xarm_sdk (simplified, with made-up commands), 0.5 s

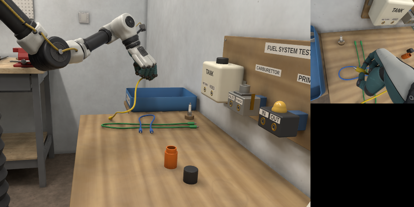R 553 -413 174, 25 22 -94, -4 -97 -23, 1, tips 18 35 106, 18 57 108, 6 45 63, -10 43 56, -22 42 51. Base. Camera -429 -954 368, 87 43 -25, 45 -89 3
arm.set_servo_cartesian([552.5, -413.3, 174.3, -166.1, -13.5, -5.5])
arm.set_gripper_position(11)
arm.move_thumb(17.5, 34.7, 105.8)
arm.move_index(18.5, 57.0, 107.8)
arm.move_middle(6.2, 45.0, 62.8)
arm.move_ring(-10.4, 43.0, 55.8)
arm.move_little(-21.9, 41.7, 50.7)
base.move(0.0, 0.0, 0.0)

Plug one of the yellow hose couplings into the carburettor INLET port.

arm.set_servo_cartesian([552.7, -413.5, 174.1, -166.1, -13.5, -5.5])
arm.set_gripper_position(3)
arm.move_thumb(18.5, 41.7, 102.8)
arm.move_index(19.8, 50.0, 104.4)
arm.move_middle(6.2, 44.2, 63.4)
arm.move_ring(-10.6, 43.3, 55.6)
arm.move_little(-21.4, 41.6, 50.7)
base.move(-4.8, -62.3, -2.6)
